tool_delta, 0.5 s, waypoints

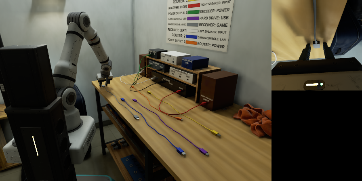R -268 473 1373, -26 82 51, -89 0 -45, 37. Base. Camera 491, -1 36 93, 100 3 0

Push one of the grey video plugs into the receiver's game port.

R501500500500500500463
